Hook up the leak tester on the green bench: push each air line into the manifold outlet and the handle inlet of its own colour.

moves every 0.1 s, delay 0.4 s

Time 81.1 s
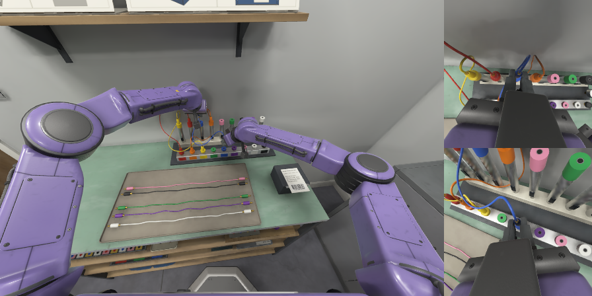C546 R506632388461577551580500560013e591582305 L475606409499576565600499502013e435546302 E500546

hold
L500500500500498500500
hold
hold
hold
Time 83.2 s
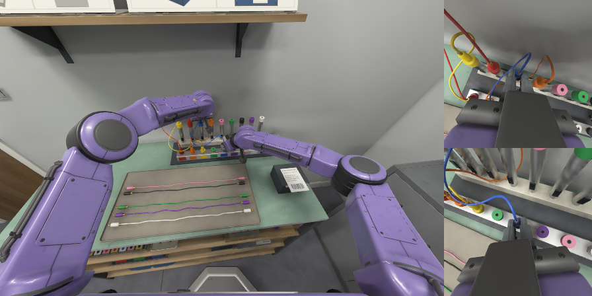C546 R506641389462576552581500559013e589585307 L476614411482576562596500527013e447552306 E500546

R500500500500499500500 L500500500499500500500
R501497500 L500498500
L500497500500500500500
hold
hold
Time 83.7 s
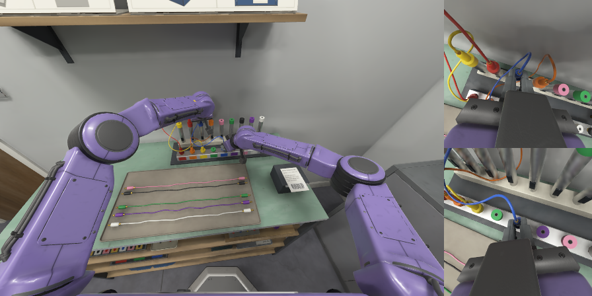C546 R506641389462576552581500559013e590586306 L476615410483577562596500527013e448551305 E500546

hold
R500498499500501500515 L500498500500500500515
R501499499 L500498498
R503497496 L502493492
R505495493 L504489482
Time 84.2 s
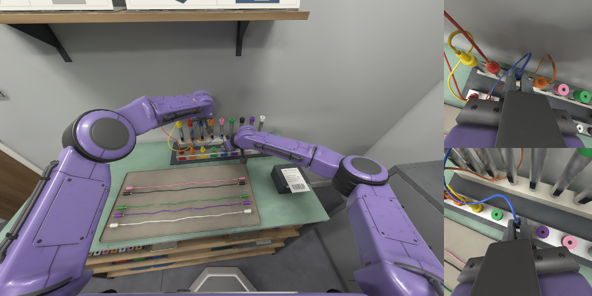C546 R506641387462577551580500560013e590585305 L476615409483577561596500526013e447550303 E500546

R508488488 L507482468499501501500
R510484483 L510479455497503502500e490460478
R511482480500499498500 L511481446492507505500e487463477
R511484480499497496500 L511485445488510508500e486471480
R510487481496495491500 L509491448485513510500e487479484
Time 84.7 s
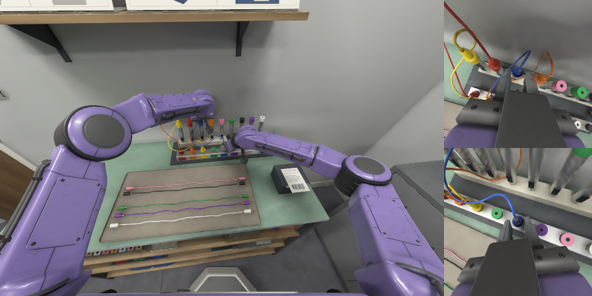C546 R507639386462577552581500559028e591584304 L477612406483577562596500526028e447547302 E500546

R510491481494493487500 L506495451484514511500e488485487
R509493480493491484500 L502498452483515511500e487488489
R509495478492490483500 L498500452483515511500e486489489
R508496476492490482500 L491502453483515511500e484490490
R508498476492490481500 L484505455483515511500e481492491
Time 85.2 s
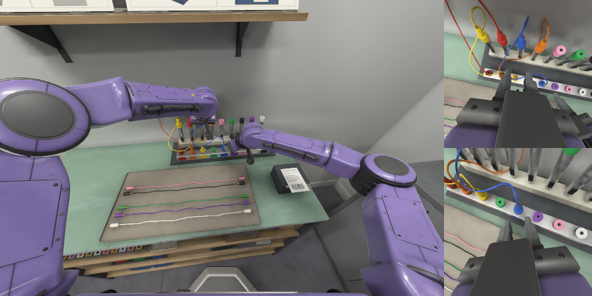C546 R512633379465580549578497562028e598580302 L481606385483583554598512514028e442533294 E500546

R507500476492490481500 L477509459483515511500e478496493
R507501476492490481500 L471512463483514511500e477499495
R506501476492490481500 L466514468483514512500e477501496
R507501476492490481500 L463514471484514512500e477503497
R507502476492490482500 L462515473484515512500
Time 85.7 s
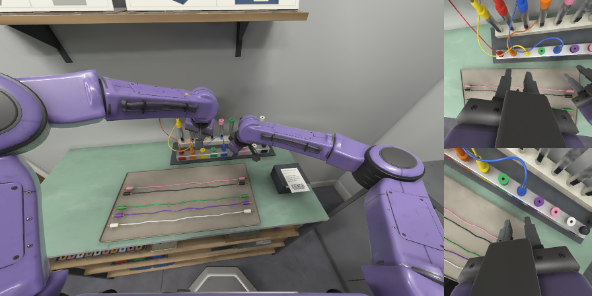C546 R516631369481591536566485573028e596573303 L478606365479590538595527488028e435528289 E500546

R507502477492491482500 L462515474484515511500
R506502476492491482500e481491505 L462515474483515511500
R506502477492490481500 L462514475483514511500
R506502476492490481500 L461514475484514511500
R506502477492490481500 L462514475484514511500e483506497
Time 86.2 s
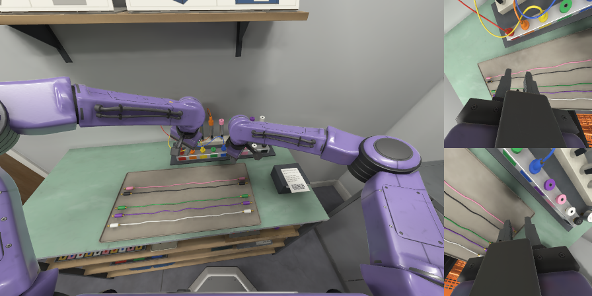C546 R519631359502597524550478584028e590567304 L464612352470593522584537461028e425528287 E500546

R506501477492490481500 L462514474484514511500e482506497
R506502477492490482500 L462514475484514511500e483507498
R506501477492490482500 L462513475484514511500e485505497
R506502477492491482500 L462513476484515511500e486505497
R506501477492491481500 L462513475484515511500e486505496
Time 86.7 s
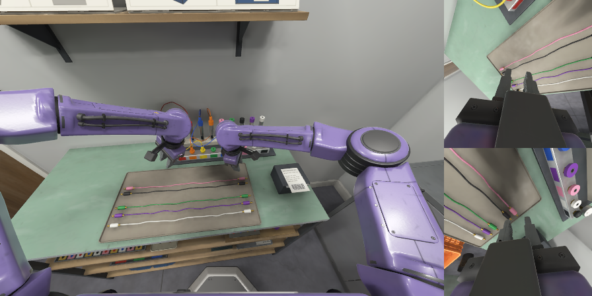C546 R521632348528595514529478593028e581562306 L446618341457590507566536434028e416530285 E500546

R506502478492491481500 L462513476484515511500e487506497
R505503478492490481500 L461513476485514511500e487507497
R505503479492490482500 L462512476485514511500e487507497
R505505479492490482500 L462512476485514511500e487507497
R505506480492490482500 L462513476484514511500e488508498
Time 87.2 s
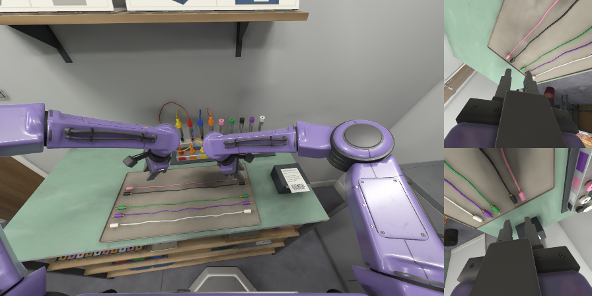C546 R524633338551586509510484598028e571558307 L430624330444583497544527414028e409533283 E500546

R505509481493491483500 L462516477484515511500e488510499
R504512483494492485500 L462519477485514511500e488513501
R503517486496495490500 L466526479488512509500e488516503
R502520490 L471532482491508507500e489520507
R501520494499499498500 L481534488
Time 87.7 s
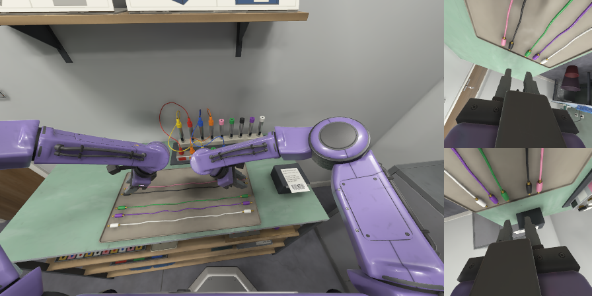C546 R526635331568572509494493600028e561557306 L415629321432573493524513404028e404535282 E500546

R501517498 L490530494
R500511499 L497519498
L500510499
hold
hold
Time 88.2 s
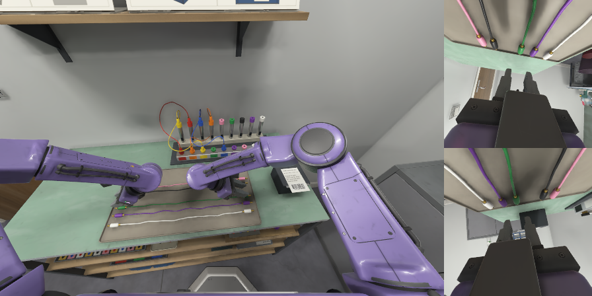C546 R527642326576564510487499599028e554560307 L403641314424564493510500400028e400542284 E500546

hold
hold
R504507502500501500495 L496506501500501500495
R507514504500502500500 L493513501499501500500
R508522505499502500500e506519505 L492520501e495515506
R506524504499502501500e505522505 L494522502e497517508
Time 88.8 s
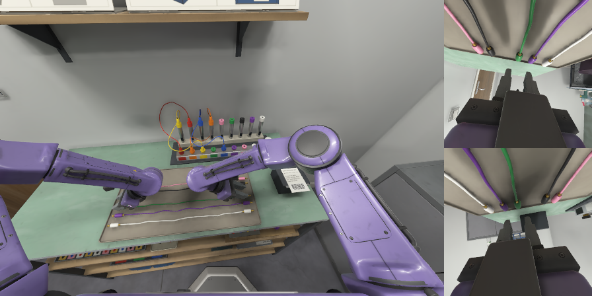C546 R527644326576564510487499599028e553562307 L402644314424564493510500400028e400545286 E500546

R504523503 L496521502
R502518501 L498517501
R501511500 L500510500
hold
hold
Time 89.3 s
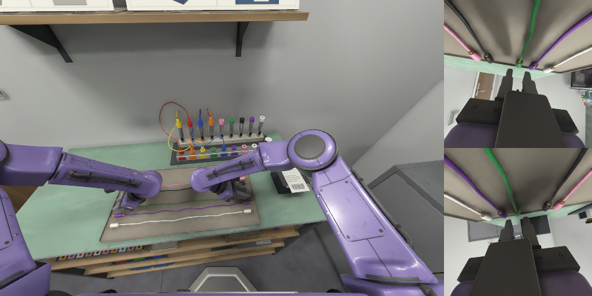C546 R529650327576564508490500599023e555567308 L400650314424564493509499400023e399549288 E500546

L500500500
R500501500500500500477 L500500500500500500477
hold
L500500500
hold
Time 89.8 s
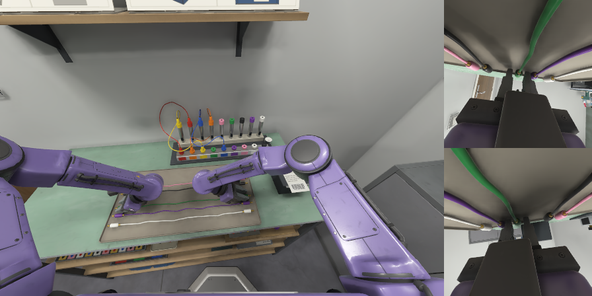C546 R529655327576565508490500600023e555571309 L400654314424564493509500400023e400552290 E500546

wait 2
R498492499 L503489501
R496482499 L506477501500500499500
R492468499501501502500e501476496 L510460501502498497500e495474480
R489458498502503504500e504469495 L514449500504496495500e491469471
R487454497505506509500e511466493 L516444500507494491500e486469462
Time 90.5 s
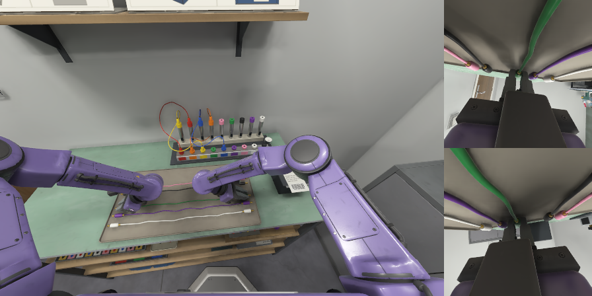C546 R529654327576565508490500600013e555570309 L400654314424564493509500400013e400552290 E500546

R486454498508509514500e518465492 L518445502509492488500e483472457
R486457499509511517500e523468492 L520449505511490485500e483478457
R486458502510512518500e525471491 L524452509512489484500e487484463
R487459506510512518500e525476491 L530458514512489483500
R488461512510512518500 L536465520512489483500
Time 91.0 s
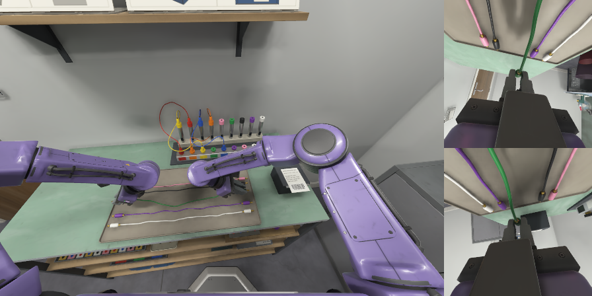C546 R525640327572569507494496600013e556561307 L404637315429570494513504401013e397542281 E500546

R490464520510512519500 L541475527512489483500
R492468527510512519500 L544483532512489483500
R494474534510512519500 L546490535512490483500e510499515
R496479539510512519500e523505500 L546494536512490483500e510502518
R497485542510512518500e522511502 L546496537512490483500e510503519
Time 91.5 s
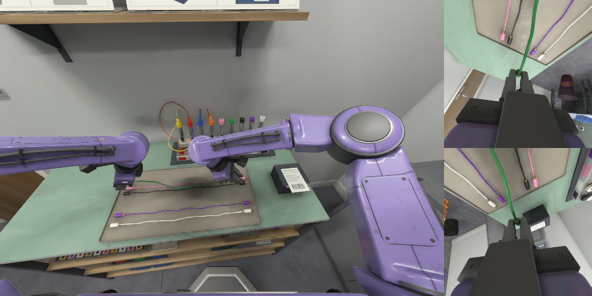C546 R519621330550586508516481597013e568548303 L418617321450587498533517407013e393534267 E500546

R498488544510512518500e521513502 L546497537512490483500e511503518
R499490545510512519500e519513502 L547497537513490483500e512504518
R500490545511512519500e519513501 L547497537513489483500
R500490545511512519500e516513502 L546497537513489483500
R499489545511512519500e514514502 L546496538513489482500
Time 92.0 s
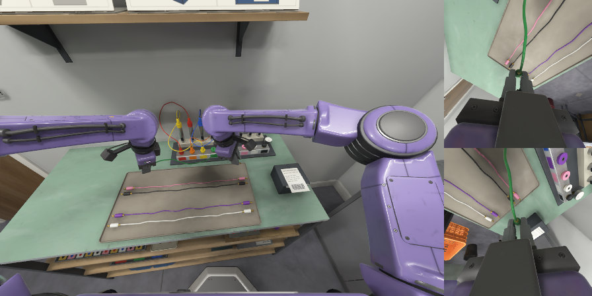C546 R517613344530595513537476590013e576548302 L435614334470595507549522416013e397534272 E500546

R499489546511512519500 L546496538513490482500
R499489546511512519500 L546496538513490482500
R500489546511512519500 L546495538513490483500
R500488546511512519500e506511502 L546495538513490483500
R500488546511512519500e505514503 L546495538513490483500
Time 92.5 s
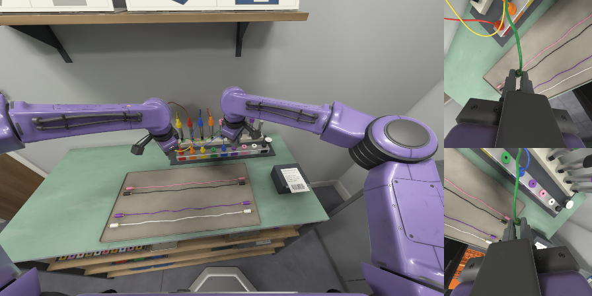C546 R517609363507597524559476577013e583554303 L455612350491597521567521429013e403535280 E500546

R500488546511512519500e502514503 L545496538513489483500e520507518
R500488546511512518500e500513504 L544500539513489483500
R499488547511511518500 L542506539513489483500
R499491549510511518500 L537519538513490483500
R500494550509510516500 L531533535512491484500
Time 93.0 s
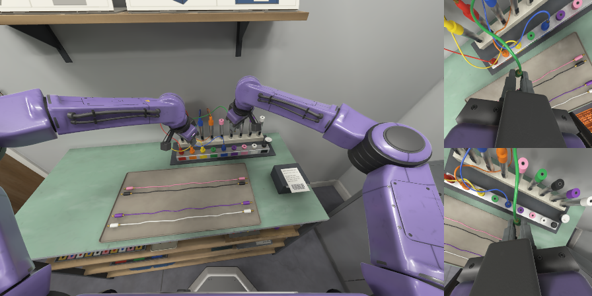C546 R517604382487591539577484562013e586558304 L474610366510592538581515443013e410536287 E500546

R500503548507507512500 L521544528509493488500e525518520
R499510543505504507500 L511548520506496493500
R498517532 L503545513
R497518520 L500537508
R498513510 L499523504
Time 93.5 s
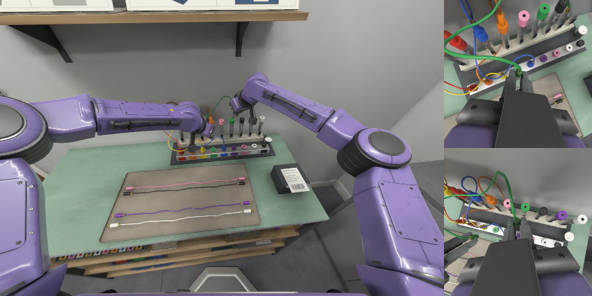C546 R517600405472579555589499547013e581565307 L491618382524579557591502459013e423541297 E500546

L499511501500500500500
hold
hold
R499500499
hold
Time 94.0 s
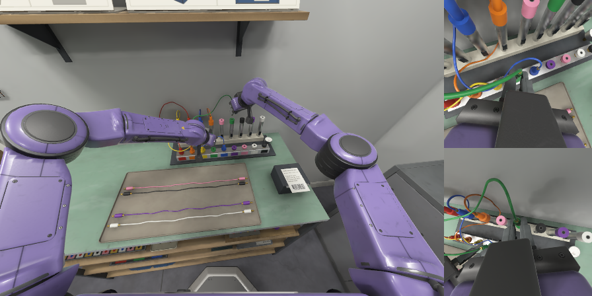C546 R517605414471576558589500545013e574569308 L492631386525577559592500461013e428546301 E500546

hold
R499503500 L500505498
R499506500 L500510497
R499511500499501500500 L500514497
R499513500e499508501 L499515499
R499515500 L500515500
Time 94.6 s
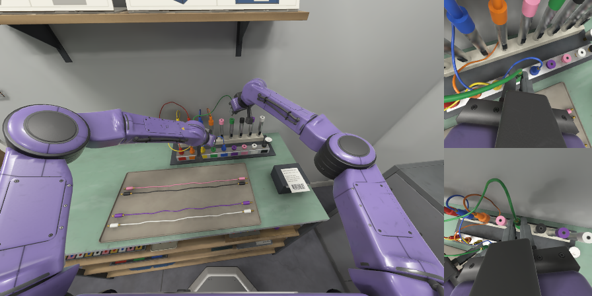C546 R517606414471576558589500545013e573569309 L492632386525577559592500461013e428547301 E500546

R500515500500500500500 L500514500
R500514500 L500514500e501509504
R500514500499500499500 L500514500499500501500e501510505
R499517500497500499500 L500517501497500501500
R499520500 L500518501
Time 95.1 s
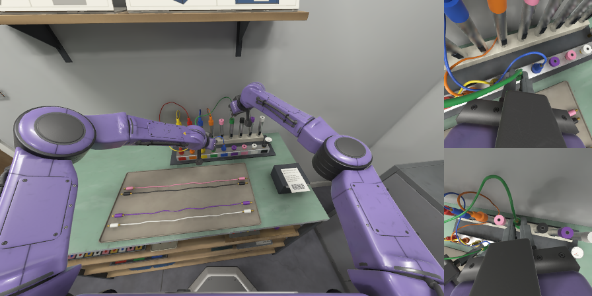C546 R516611414471577557589500545013e573572309 L492637386525577559592500461013e430549302 E500546

R499521500495499499500 L500522501496500501500
R499524500 L500525501496500502500
R498522500494499498500
R498519500 L500520501
R498512500496499499500 L500513501497500501500
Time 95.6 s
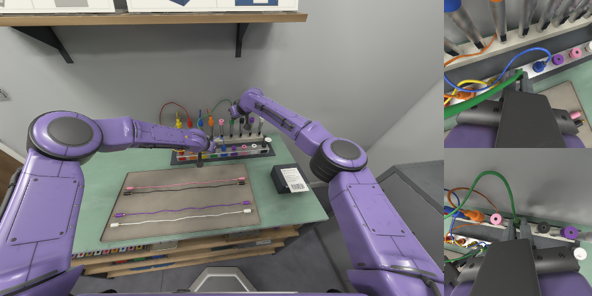C546 R517614415472577558590500544013e572574311 L492641387525577559592500461013e430552305 E500546

R498504500498499500500 L499505501499501500500
R498500500499499500500 L499501501
R499497500500499500500 L500498501500500500500
R499496500
L500498500
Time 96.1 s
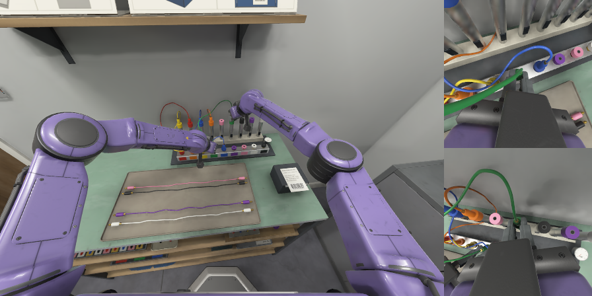C546 R517615416472577558590500544013e571575312 L492642388525577559592500461013e431552306 E500546

hold
hold
hold
R499498499500500500515 L500499500500500500515
R500498499 L500499499
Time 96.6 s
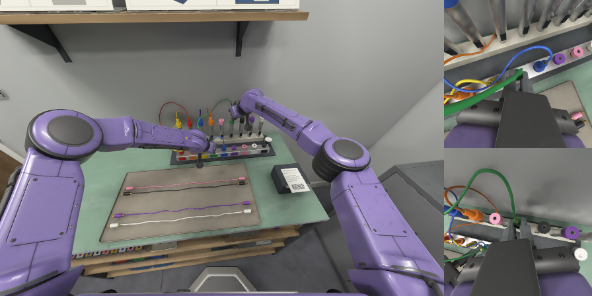C546 R517615414472577557589500545013e573573309 L492641385525577559592500461013e431550303 E500546

R502494494e509501499 L498493493
R506491488e520498497 L495487484
R511485477499499499500 L491478472499501502500
R515481466498498497500 L489473461497503505500e480470478
R515483461496495492500 L484475457494506509500e480472478
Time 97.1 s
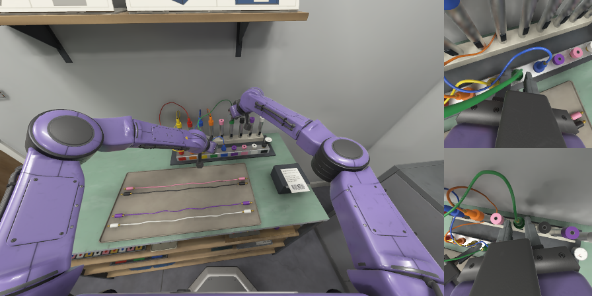C546 R517614414472577557589500545028e573573309 L492641385525577559592500461028e431550303 E500546

R514488461493492488500 L480483459490508513500e480480481
R512493465491490484500 L474492466488510515500e480489486
R512497468489489482500 L469499473487510516500e479497490
R512498469489488481500 L466502478487510516500
R512497468489488481500 L464503480487510517500
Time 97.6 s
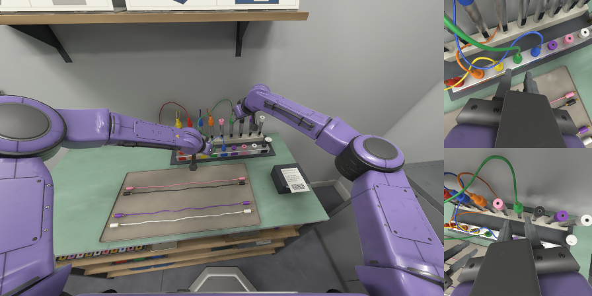C546 R521608403474580554588497548028e585569306 L487632373522580555590505457028e425541297 E500546

R512497467489488481500 L463503481487511517500
R511498466489488481500 L462503482487511517500
R510501467489488481500 L461504484487510516500e489504497
R509504467489488481500 L461504485487510516500e492503498
R507506468489488482500 L461504485487510516500e494503499
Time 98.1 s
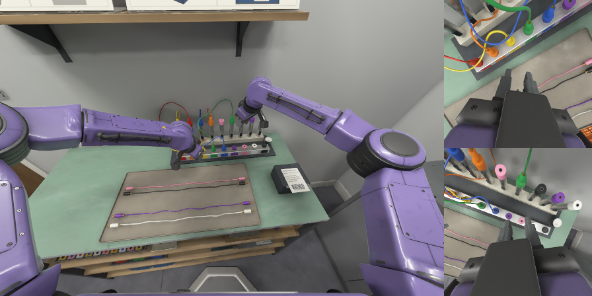C546 R527606389488591539576483562028e588563304 L474631362509592538581516443028e417538292 E500546

R506508468489488482500 L461503485487510517500e497500499
R504511469489488481500 L461503484487510517500e499500499
R502514470489488481500 L461502485488510517500e500499499
R500517473489488481500 L461502485488510517500e500499499
R498519475490489482500 L461501486488510516500
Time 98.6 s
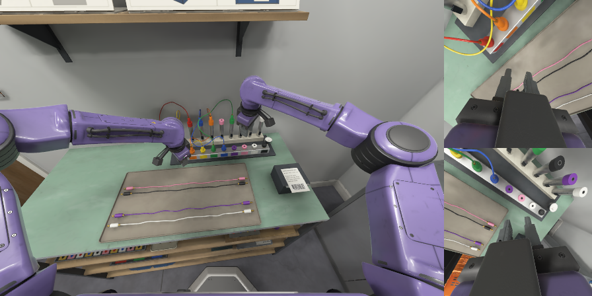C546 R530607375508597525559476577028e587557303 L458632355491597521566521428028e412539290 E500546

R496520478490489482500 L461501485488510516500
R496521480490489482500e474505507 L461501486488510516500
R495522481489488481500e471508507 L461501485488510517500
R495522482490488481500 L461501486488510517500
R494523483490488482500 L462500486488510517500
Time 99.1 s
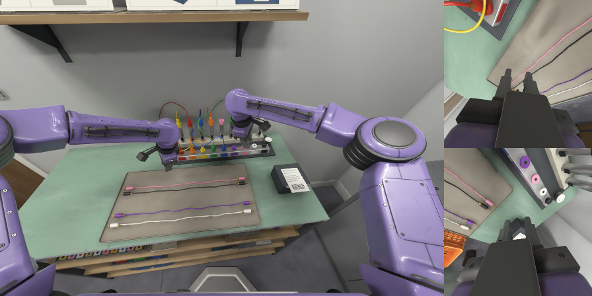C546 R531614363530594513538475589028e581555304 L442633349470595507550522416028e411539290 E500546

R494522484490488482500 L461500486488510517500e502501502
R495522484490488482500 L462500486488510516500
R495523485490488482500 L462501487488510516500
R495524486490489482500 L461503487488510516500
R495526487490489483500 L462506487488510516500
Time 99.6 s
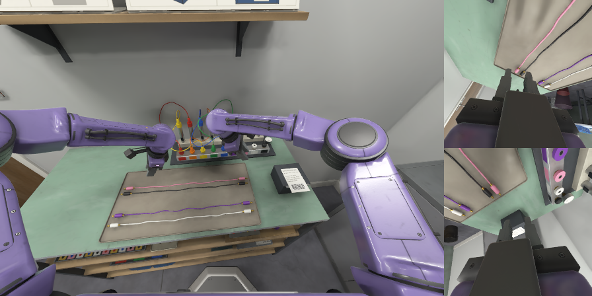C546 R529623356553585507515482597028e569557306 L425633343449586497532516407028e412538289 E500546

R496529489492491486500e475523501 L464514488490508514500e499510507
R496532491494493490500e481526502 L467521489492506511500e496516509
R498531494497496494500e489525502 L477527492495504507500
R499527497 L487526496
R500517499 L496519498
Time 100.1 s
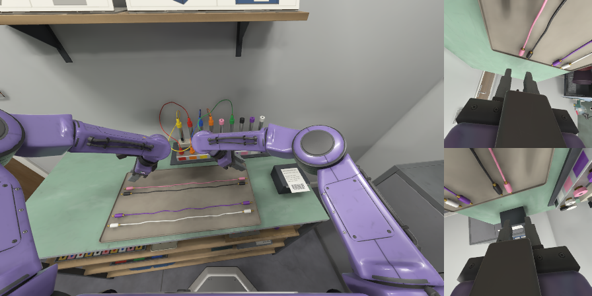C546 R526633350572569506496496600028e555563307 L409635338430571493515504401028e413539290 E500546

hold
R500502499
hold
hold
hold
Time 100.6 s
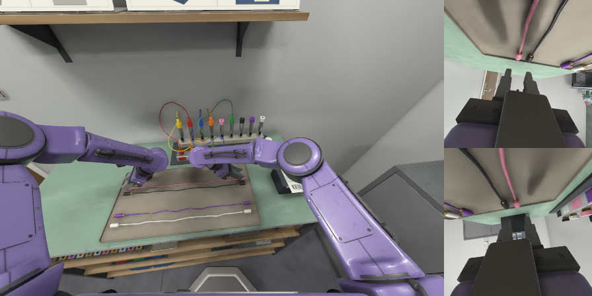C546 R526644348577564507491500600028e550572308 L401644335424564492510499401028e412545294 E500546

R503507502500500500491 L496506502500500500492
R507514504 L493513504
R508522504500500501500 L491520504501501500500
R507524504 L493523504
R504522503 L496521502
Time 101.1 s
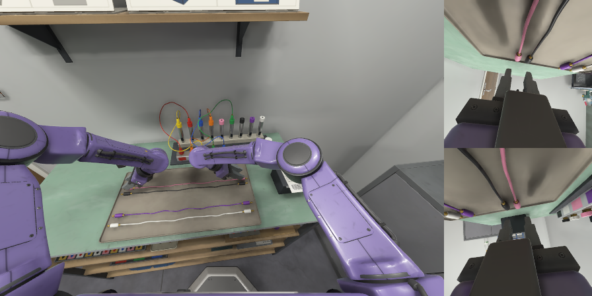C546 R526644348577564507491500600028e550572308 L401645335424564492510500401027e412545295 E500546

R502518501e501516500 L498517501e502509505
L499510500e499509503
R500505499
R500501500
hold
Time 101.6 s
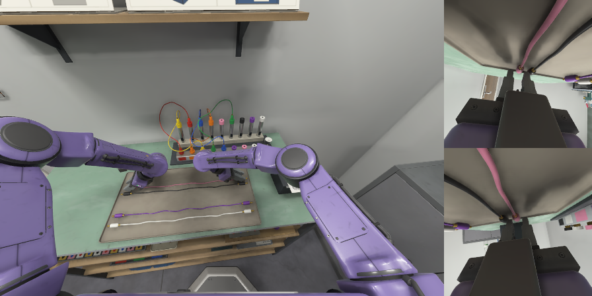C546 R528653349576565507491500600019e551578308 L398653336424564493509500400020e412550297 E500546

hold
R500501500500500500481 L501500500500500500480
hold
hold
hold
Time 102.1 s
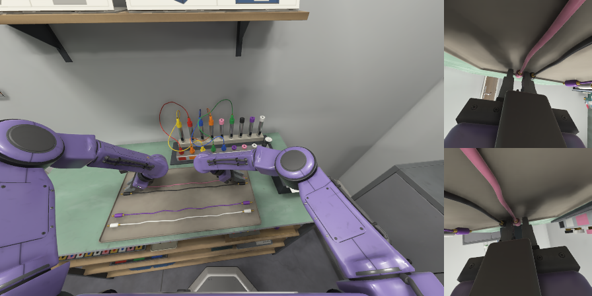C546 R528654349576565507491500600019e551580309 L398654337424564493509501400020e412552298 E500546

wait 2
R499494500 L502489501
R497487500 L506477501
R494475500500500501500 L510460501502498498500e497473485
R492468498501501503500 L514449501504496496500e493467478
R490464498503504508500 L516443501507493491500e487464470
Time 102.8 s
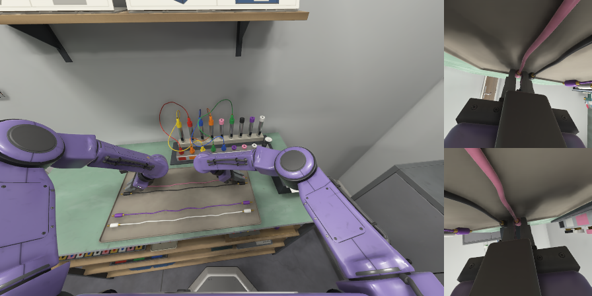C546 R528654349576564507491500600013e551580309 L398654337424564493509500400014e412552298 E500546

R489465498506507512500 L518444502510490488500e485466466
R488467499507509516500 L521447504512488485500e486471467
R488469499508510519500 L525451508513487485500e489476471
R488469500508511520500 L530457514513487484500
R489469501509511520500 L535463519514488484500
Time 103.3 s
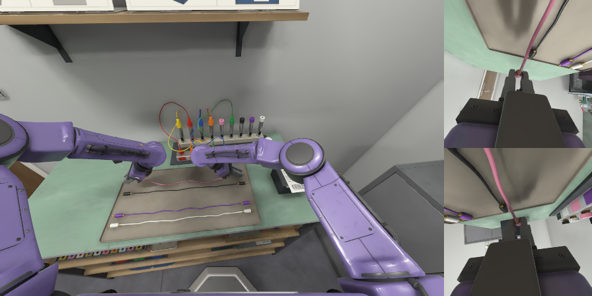C546 R525642349571570507494496600013e553570308 L404634337430571494516507401014e409539288 E500546

R491469503509511520500e530484497 L541471525514488484500
R493469506509511520500 L544478529514488484500
R496470511508511520500 L547485532514488484500
R500471515508511520500 L548489534514488484500e513502512
R504475519508511520500 L548491535514488484500e513504513
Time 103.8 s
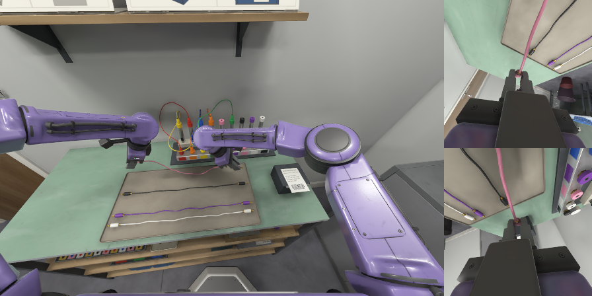C546 R520631349553585507510485598013e561562308 L415618342447585497534518408014e406532280 E500546

R507479523509511520500 L548492536514488484500e513505514
R510483526509510520500 L548492536514488484500e515505513
R513487528509510520500 L548492536514488484500e516505513
R515490529509510520500 L548491536514488484500e516505512
R515492529509511520500 L548491536514488484500e516505512
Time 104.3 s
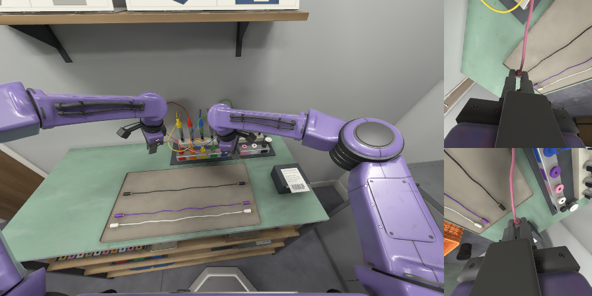C546 R519618354528595512531479593013e575557306 L435611356467594507555525420014e412531283 E500546

R515493529509511520500 L548490536515488484500
R515493530509511520500 L547490536515488484500
R516495530510511520500 L547490536515488484500
R516498531510511520500 L547490536514488484500
R515503530510510520500e526523490 L547489536514488484500
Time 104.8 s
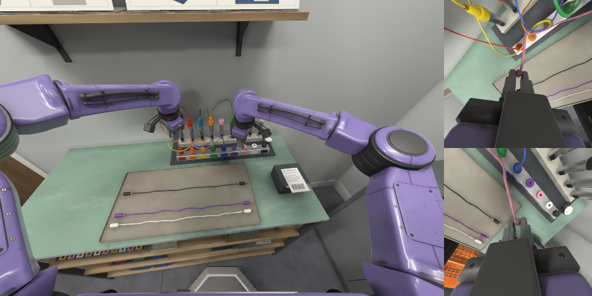C546 R525613366502597522551480584013e589560303 L455608371487597522574525437014e419533289 E500546

R513508530509510520500 L547489536515488484500
R511514527509510520500 L547489537515488484500
R508520524509511520500 L547489537515488484500e528511511
R505526520508509518500 L548490539514489484500
R503531516507508515500 L548492540513490486500
